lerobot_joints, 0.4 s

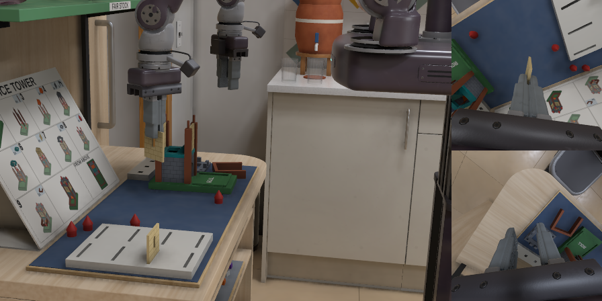R joints 8 13 51 86 0 29 -57, 420 -237 208, 1 0 -100, -76 65 -1, 32. L joints 5 37 28 85 -1 29 -40, 479 224 179, 1 1 -100, 59 81 1, 3. Torso joints 897. Base. Camera 112 1452 467, 18 -95 -25, -98 -19 2
{"right_j1.pos": 7.6, "right_j2.pos": 13.5, "right_j3.pos": 51.3, "right_j4.pos": 85.6, "right_j5.pos": -0.2, "right_j6.pos": 28.9, "right_j7.pos": -57.2, "right_grip.pos": 34, "left_j1.pos": 4.6, "left_j2.pos": 36.8, "left_j3.pos": 28.4, "left_j4.pos": 85.5, "left_j5.pos": -0.9, "left_j6.pos": 28.8, "left_j7.pos": -39.7, "left_grip.pos": 3, "t1.pos": 897.1, "forward.pos": 0.0, "left.pos": 0.0, "turn_left.pos": 0.0}

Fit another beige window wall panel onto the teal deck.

{"right_j1.pos": 7.7, "right_j2.pos": 13.5, "right_j3.pos": 51.3, "right_j4.pos": 85.6, "right_j5.pos": -0.1, "right_j6.pos": 28.9, "right_j7.pos": -57.4, "right_grip.pos": 34, "left_j1.pos": -6.2, "left_j2.pos": 34.0, "left_j3.pos": 26.6, "left_j4.pos": 86.0, "left_j5.pos": -0.2, "left_j6.pos": 33.2, "left_j7.pos": -11.5, "left_grip.pos": 0, "t1.pos": 897.1, "forward.pos": 0.0, "left.pos": 0.0, "turn_left.pos": 0.0}
